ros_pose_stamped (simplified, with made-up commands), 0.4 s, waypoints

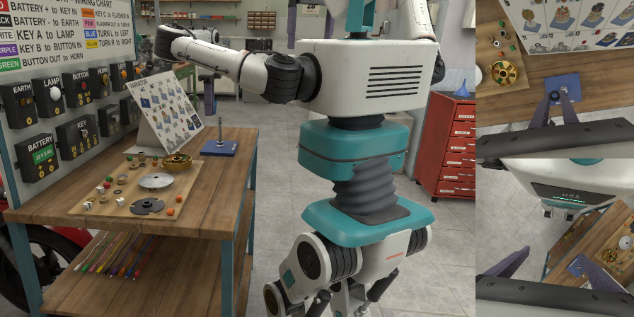R 305 -22 1222, 0 0 -100, 0 100 0, 128. L 521 243 980, 0 0 -100, 84 -54 0, 25. Base. Camera -633 664 1264, 85 -40 -36, -42 -91 1
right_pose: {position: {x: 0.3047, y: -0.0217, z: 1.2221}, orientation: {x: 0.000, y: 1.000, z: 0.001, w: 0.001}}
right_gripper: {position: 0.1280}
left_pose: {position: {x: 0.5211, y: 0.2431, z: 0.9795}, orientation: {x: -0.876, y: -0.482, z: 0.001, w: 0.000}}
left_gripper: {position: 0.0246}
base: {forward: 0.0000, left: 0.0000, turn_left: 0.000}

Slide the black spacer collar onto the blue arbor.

right_pose: {position: {x: 0.3046, y: -0.0215, z: 1.2220}, orientation: {x: 0.000, y: 1.000, z: 0.001, w: 0.000}}
left_pose: {position: {x: 0.5301, y: 0.1991, z: 0.9806}, orientation: {x: -0.876, y: -0.482, z: 0.001, w: -0.003}}
left_gripper: {position: 0.0197}
